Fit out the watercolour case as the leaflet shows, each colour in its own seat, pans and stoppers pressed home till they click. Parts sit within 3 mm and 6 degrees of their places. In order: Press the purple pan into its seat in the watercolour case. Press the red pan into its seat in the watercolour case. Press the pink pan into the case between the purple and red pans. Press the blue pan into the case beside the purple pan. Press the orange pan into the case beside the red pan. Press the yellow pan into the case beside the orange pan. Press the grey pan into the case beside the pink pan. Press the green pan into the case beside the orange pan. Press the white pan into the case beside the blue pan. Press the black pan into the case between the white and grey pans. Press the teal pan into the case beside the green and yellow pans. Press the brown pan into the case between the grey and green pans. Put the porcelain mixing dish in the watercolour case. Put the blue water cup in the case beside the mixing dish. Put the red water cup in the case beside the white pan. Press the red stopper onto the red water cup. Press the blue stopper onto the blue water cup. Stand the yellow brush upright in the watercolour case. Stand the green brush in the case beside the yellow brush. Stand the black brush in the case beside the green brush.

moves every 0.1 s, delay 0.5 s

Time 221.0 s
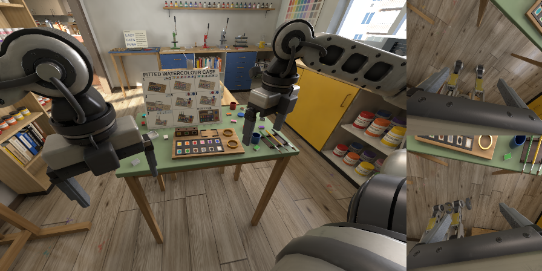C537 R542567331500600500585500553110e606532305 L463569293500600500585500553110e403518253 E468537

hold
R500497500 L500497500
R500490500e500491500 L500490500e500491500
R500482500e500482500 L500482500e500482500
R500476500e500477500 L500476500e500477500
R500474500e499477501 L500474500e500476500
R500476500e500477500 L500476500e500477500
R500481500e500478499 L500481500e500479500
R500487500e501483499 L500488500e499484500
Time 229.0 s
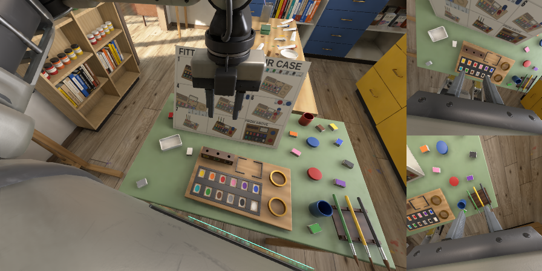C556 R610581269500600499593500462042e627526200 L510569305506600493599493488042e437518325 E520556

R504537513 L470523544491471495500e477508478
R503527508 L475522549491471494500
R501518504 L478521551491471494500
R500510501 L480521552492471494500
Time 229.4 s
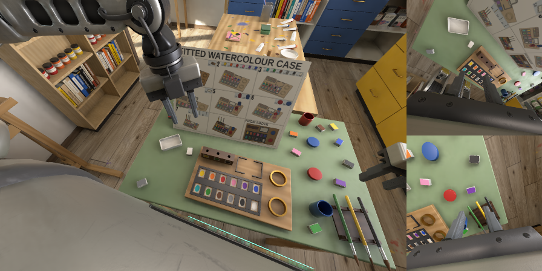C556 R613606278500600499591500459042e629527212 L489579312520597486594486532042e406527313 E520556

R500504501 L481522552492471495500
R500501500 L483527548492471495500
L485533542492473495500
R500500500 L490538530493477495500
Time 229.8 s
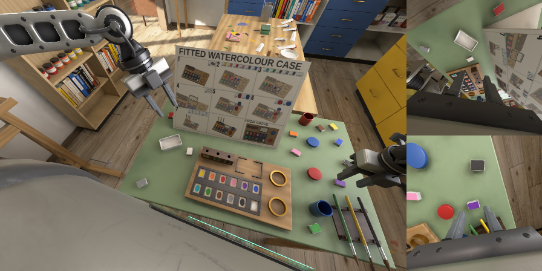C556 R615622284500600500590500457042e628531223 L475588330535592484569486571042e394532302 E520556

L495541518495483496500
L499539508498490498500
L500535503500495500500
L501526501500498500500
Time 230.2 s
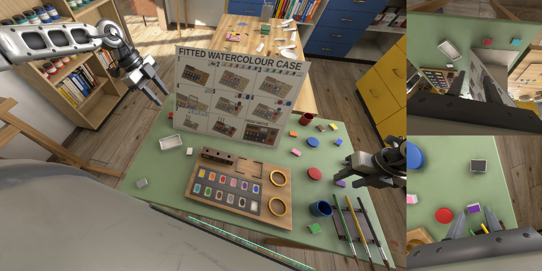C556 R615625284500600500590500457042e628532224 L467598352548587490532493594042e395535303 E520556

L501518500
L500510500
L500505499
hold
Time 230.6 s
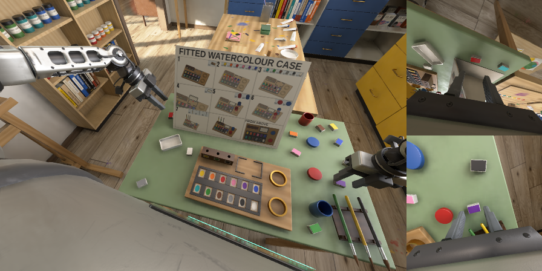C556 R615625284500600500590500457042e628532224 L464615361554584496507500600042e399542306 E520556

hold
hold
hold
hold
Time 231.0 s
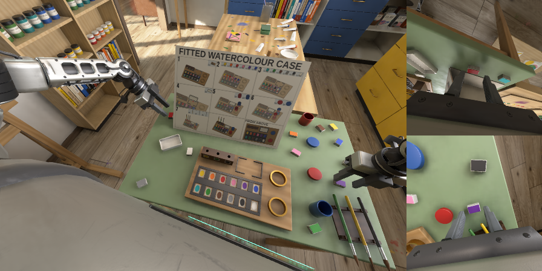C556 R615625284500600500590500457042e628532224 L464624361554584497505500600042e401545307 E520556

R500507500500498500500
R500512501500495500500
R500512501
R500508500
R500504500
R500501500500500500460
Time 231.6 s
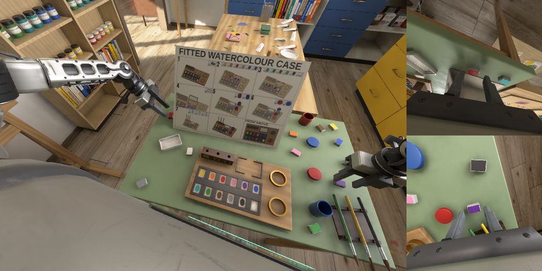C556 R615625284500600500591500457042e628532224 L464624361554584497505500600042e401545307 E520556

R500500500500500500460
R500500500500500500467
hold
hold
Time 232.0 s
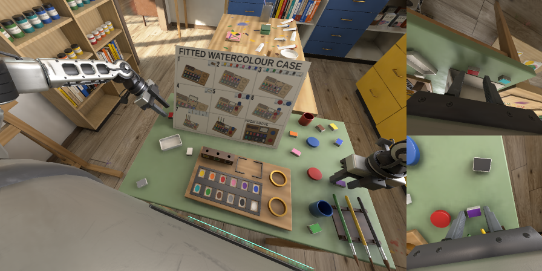C556 R615630284500600500592500461042e628534226 L464624361554584497505500600042e401545307 E520556

hold
R499499500
R493491500
R486484500500501500500
R474484499500507500500
R462488498500514500500
R455492498500522500500
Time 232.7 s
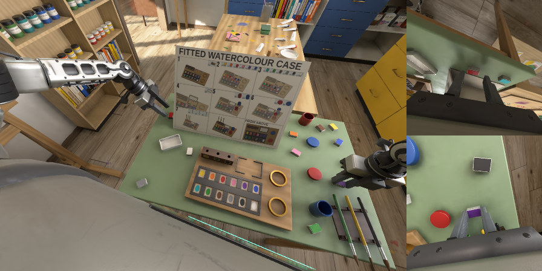C556 R615630285500600500592500461029e628534227 L464624361554584497505500600042e401545307 E520556

R453494499500528500500
R452496498500531501500e494499524
R451496498500532501500e492501526
R451495498500532500500
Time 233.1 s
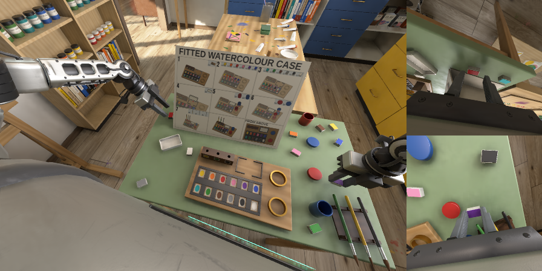C556 R606624284500600500589500455029e628532226 L464624361554584497505500600042e401545307 E520556

R452495498500532500500
R452496498500532501500
R451496498500532501500
R452495498500532500500
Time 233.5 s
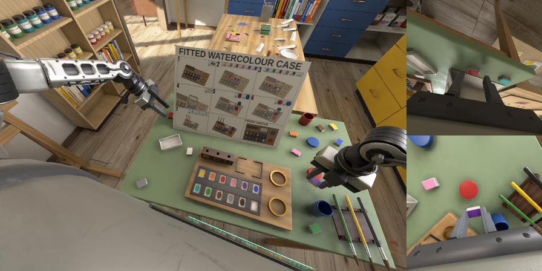C556 R586622284500600500564500423029e626532233 L464624361554584497505500600042e401545307 E520556

R454496499500531500500e477510534
R458497499500527500500e477509530 Le500497501
R463498499500522501500e478510525
R466502499500514501500e477510523
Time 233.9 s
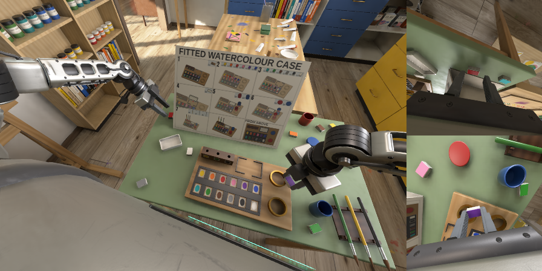C556 R565620283500600500523500403029e622535245 L464624361554584497505500600042e401545307 E520556

R470506499500507500500
R480509499500503500500
R490511499
R497509499 L501500500
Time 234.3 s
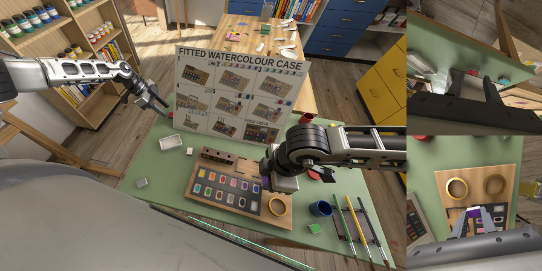C556 R546618283500600500481500402029e612540260 L464624361554584497505500600042e401545307 E520556

R500505500
hold
hold
R500500500
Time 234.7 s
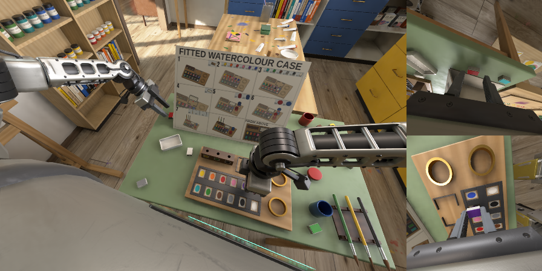C556 R536621282500600499471499404029e604544268 L464624361554584497505500600042e402545307 E520556

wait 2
R500503501 L504506499500499500500
R500506502 L507511497
R500507502 L507512498500499500500
R499507501 L505508499
L503504500
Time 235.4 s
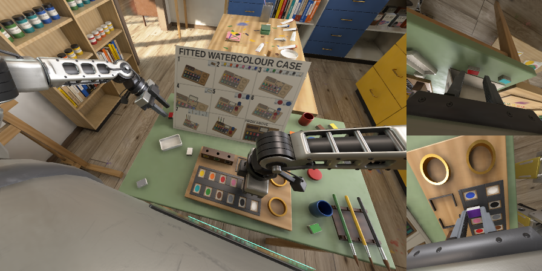C556 R535623282500600500471500404029e603546268 L464624361554584497505500600042e401545307 E520556

R500502500
hold
hold
R500507500
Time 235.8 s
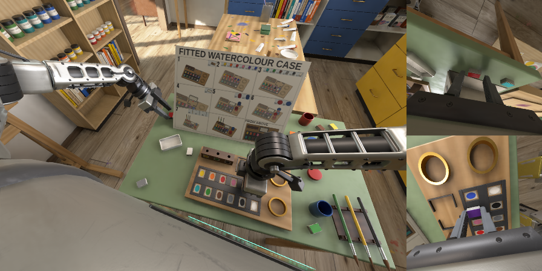C556 R535625283500600499471499404029e602547268 L466628360554584498504500600042e403546308 E520556

R500511500
R500506501
R500501501
R500499501
R500498501
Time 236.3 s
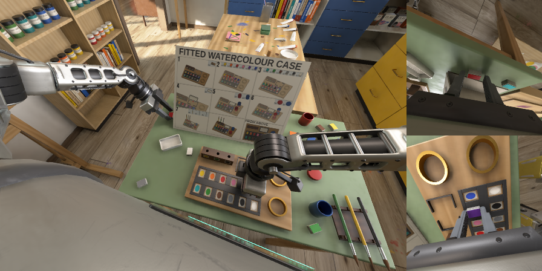C556 R535626283500600500471500404029e602547269 L467629360555584498504500600042e403547308 E520556

hold
hold
R500498501500500500510 L500500500500500500460
L500500500500500500460
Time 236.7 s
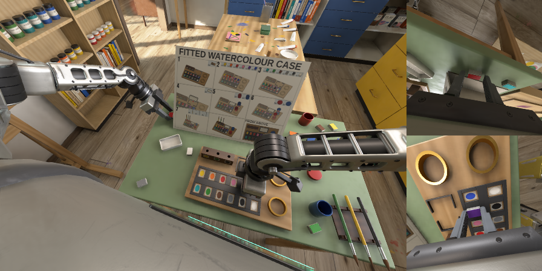C556 R535626283500600500471500404029e602548269 L467629360555584498504500600042e403547308 E520556

L500500500500500500467
hold
hold
hold
R500498500 L500498500
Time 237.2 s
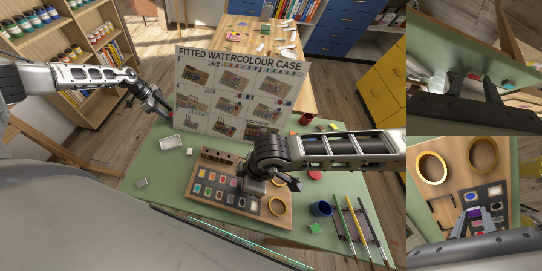C556 R535626283500600500471500404039e602548268 L467629360555584498504500600033e403547308 E520556

R502490501 L500488500
R506481503500499500500 L500475499
R515479509500495500500 L500461491500501500500
R525484515500489500503 L500454480500502500500
R533492519500481500500 L499465462500503500500
R537499521500474500500 L498482445500505500500
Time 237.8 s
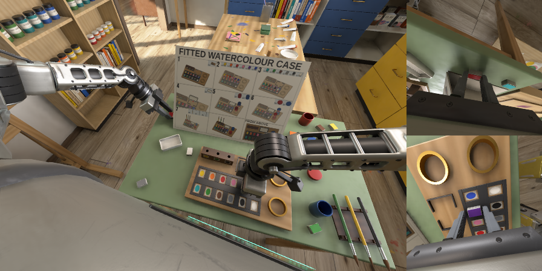C556 R535625283500600500471500404039e602547268 L467628360555584498504500600029e403547308 E520556

R539503523500471500500 L497496436499505500500
R539504523500470500500 L497503434499505500500
R539504523500469500500 L499506434499505499500
R539504523500469500500 L502506434499505499500
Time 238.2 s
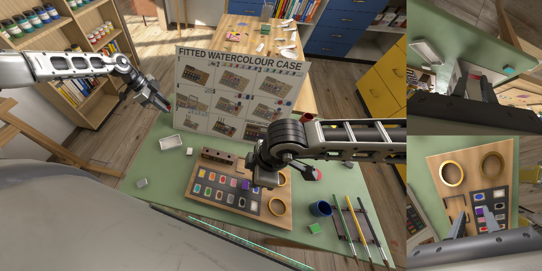C556 R541617286500600500479500402042e607541265 L466614356554584498505500600029e397540304 E520556

R539504523500470500500 L513506439499505500500
R539504523501471499500e503496496 L527506446499505500500
R535505521501474499500 L543505459500506500500
R529504518500478500500 L555505471500505500500e527520546
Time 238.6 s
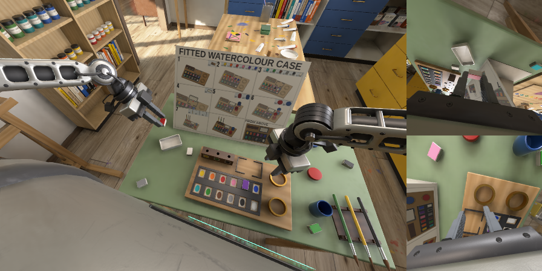C556 R558618296500600500519500402042e614537258 L465609331554584495511499599029e386536290 E520556

R525506515500485500500 L561505479500505500500e541523557
R523507514500491500500 L561504483500504500500
R516509509 L559505483500504500500
R509509505 L555505485500503499500
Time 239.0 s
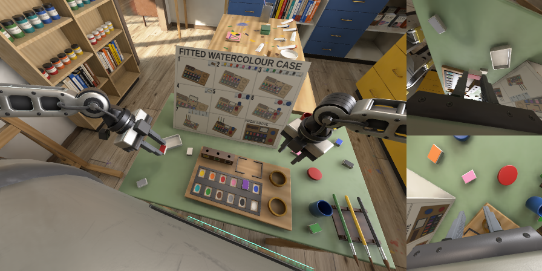C556 R575620306500600500559500419042e616535255 L471612305553584490518500598029e382535283 E520556

R504507502 L546508487
R501504501 L536511490500500500500e539520516
L522513494500500500500e526513509
L510513498
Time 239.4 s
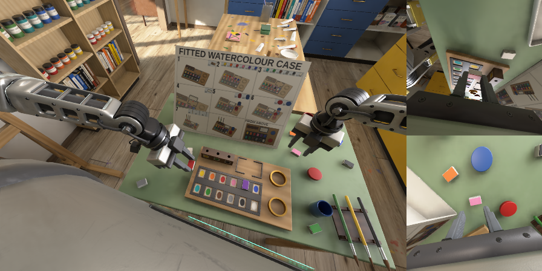C556 R586622312500600500576500435042e616536254 L495614294552584486526500597029e398544304 E520556

R500500500 L502510500
L500505500
hold
hold
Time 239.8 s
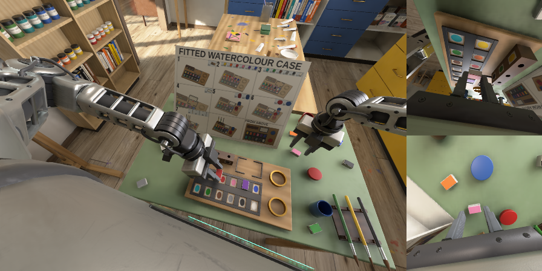C556 R588625314500600500577500436042e616538255 L515618289552584484529500596029e419555316 E520556

hold
hold
hold
R500506499500501500500 L500503500
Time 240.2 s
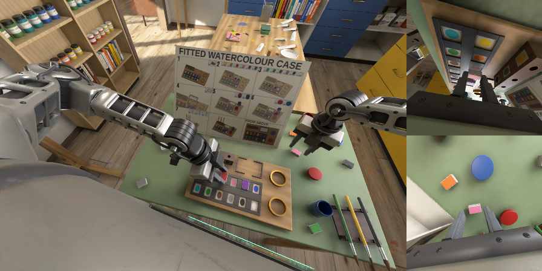C556 R589625314500600500577500436042e616538255 L518621288552584484529500596029e422558317 E520556

R500512499500503500500 L500506501
R499512499 L500508500
R499508499 L500507500
R500504500 L500504500
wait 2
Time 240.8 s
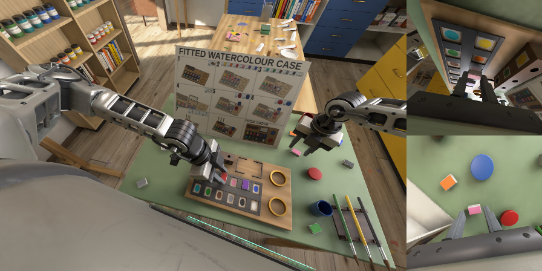C556 R589627314500600500576500435042e616538255 L518622288552584484529500596029e422558316 E520556

hold
L501507500
L502509500
L501506500
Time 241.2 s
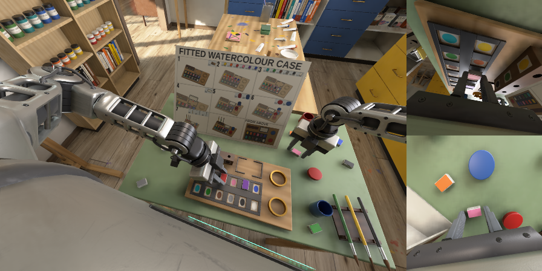C556 R588630314500600500575500434042e615540256 L518624288553584484529500596029e422559316 E520556

L500501500
L500499500
L500498500
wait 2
R500500500500500500460 L500498500500500500510
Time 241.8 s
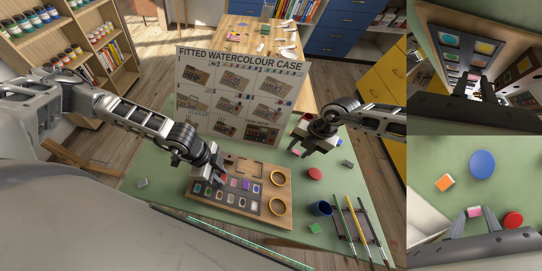C556 R588630314500600500575500434042e615541256 L518625288553584484529500596029e423559316 E520556

R500500500500500500460
R500500499500500500460
hold
R500501500
hold
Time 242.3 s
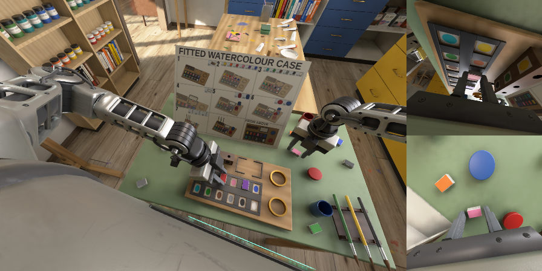C556 R588630313500600500575500434042e615540256 L518624288552584484529500596029e422559316 E520556

R499499500 L499499500
R495492498 L495492500
R489484495500501500500 L488485500500501500500
R478483489500506500500 L475487499502504502500
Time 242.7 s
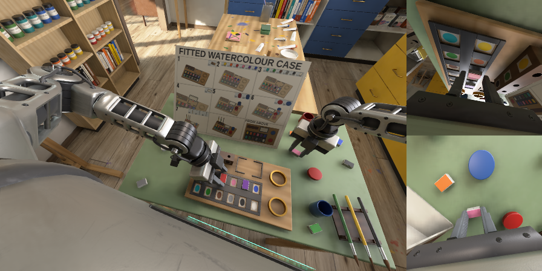C556 R588630313500600500575500434029e615540256 L518624288552584484529500596039e422559316 E520556

R468487485500513500500 L461493499503510504503
R461491482500521500500 L450498498505517506500e468472489
R457493480500527500500 L444501498507523508500
R455495479500529500500 L440502498507526509500
R454495479500530500500e489502514 L438503498507527510500
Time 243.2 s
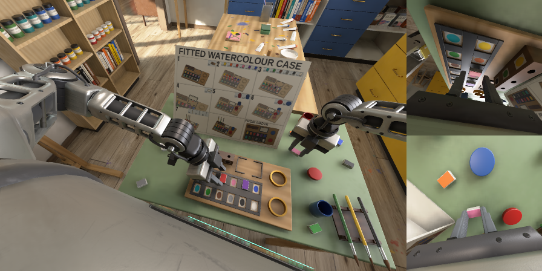C556 R586626312500600500575500434029e616539255 L515621288552584484530500596039e419557316 E520556

R454495479500530500500e487502516 L438503498508527510500
R455494479500530501500e484505517 L440503498507526510500
R455495479500530501500e482507518 L448503499506523508500
R457495480500529500500 L456504500505518507500
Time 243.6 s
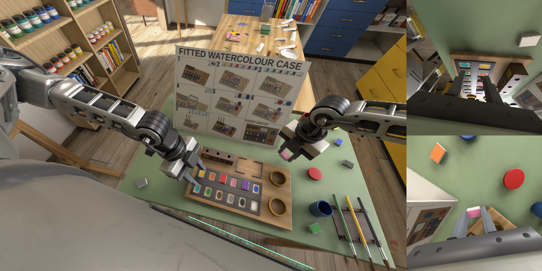C556 R570622305500600500553500415029e615537257 L496619288541589480550496586042e406546311 E520556

R463496483499525500500 L463505500504512505500
R468498486500519501500 L469506500502507503500
R472502487500512501500 L479508500
R475506488500506500500 L488509500500501501500
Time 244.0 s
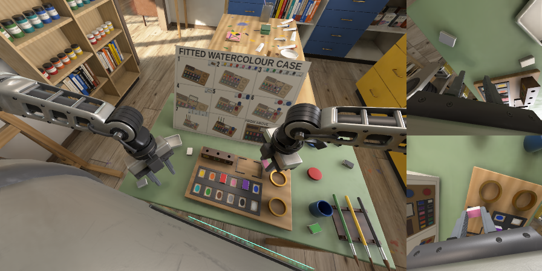C556 R551620296500600500512500401029e609538263 L470620287520596478579497561042e393539299 E520556

R483510492 L495507500
R492512496500501500500 L499504500
R498508499
R500504500
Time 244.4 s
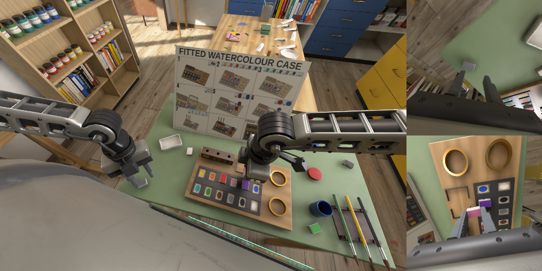C556 R534618289500600500477500403029e601542271 L454622287510598481590499544042e384536287 E520556

hold
R500501500
hold
hold
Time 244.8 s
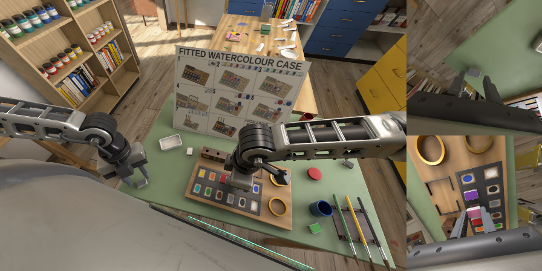C556 R527622285500600500471500404029e595546274 L451625287509598481590500543042e384536286 E520556

hold
R500502500
R501505500
R501508500
R500508500
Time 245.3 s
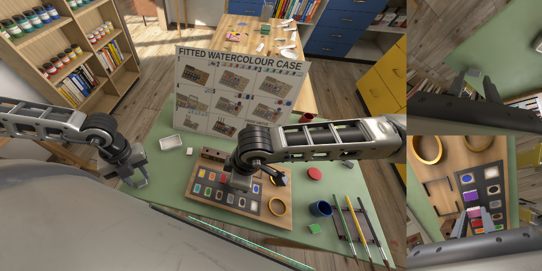C556 R527623285500600500471500404029e595547274 L451625287509598481590500543042e384536286 E520556

hold
R500502500
hold
hold
R500507500
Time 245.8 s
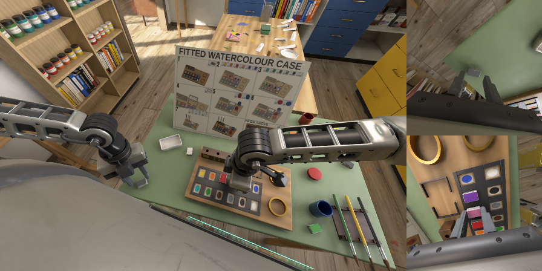C556 R527625285500600500471500404029e595548274 L451625287509598481590500543042e384536286 E520556

R500511500
R500506500
R500501500
R500499500
R500498501
hold
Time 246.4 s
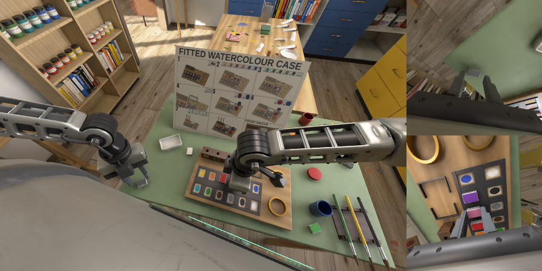C556 R527626285500600500471500404029e595549274 L451625287509598481590500543042e384536286 E520556

hold
R500498501500500500510
hold
hold
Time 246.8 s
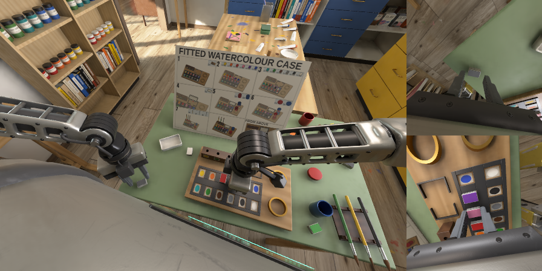C556 R527626285500600500471500404029e595549274 L451625287509598481590500543042e384536286 E520556

hold
hold
hold
R501498500
R503489500
